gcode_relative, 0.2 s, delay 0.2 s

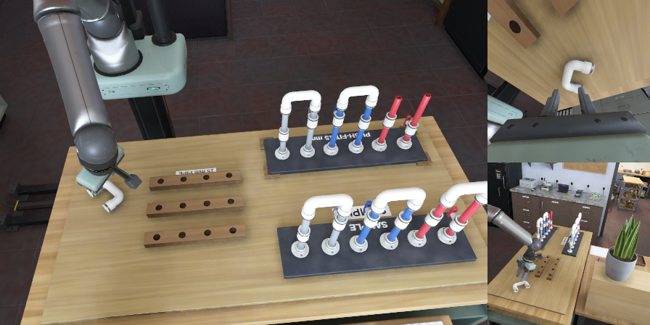R 548 39 81, -28 -29 -91, 86 -50 -11, 36. Base. Camera 1077 370 803, -60 2 -80, 8 100 -4

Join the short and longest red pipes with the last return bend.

G91 G1 X0.2 Y3.4 Z-3.4 A-3.0 B-0.6 C-4.9 S35.9
